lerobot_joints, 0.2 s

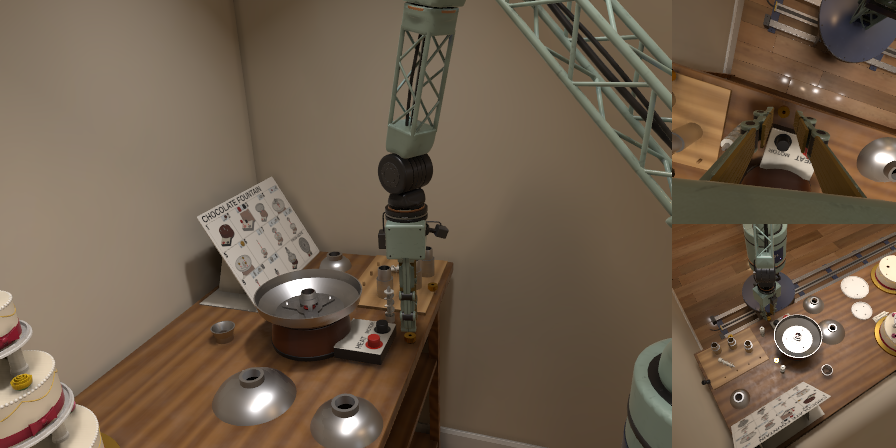R joints 30 38 128 1 14 -41, 545 -294 70, 0 0 -100, -18 98 0, 42. Torso joints 103. Camera 286 708 665, 37 -87 -33, -93 -36 -7
{"j1.pos": 29.8, "j2.pos": 38.1, "j3.pos": 128.1, "j4.pos": 0.8, "j5.pos": 13.7, "j6.pos": -40.7, "grip.pos": 24, "t1.pos": 102.6}

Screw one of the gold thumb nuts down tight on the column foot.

{"j1.pos": 29.8, "j2.pos": 39.7, "j3.pos": 128.2, "j4.pos": 0.9, "j5.pos": 12.1, "j6.pos": -40.8, "grip.pos": 24, "t1.pos": 102.5}
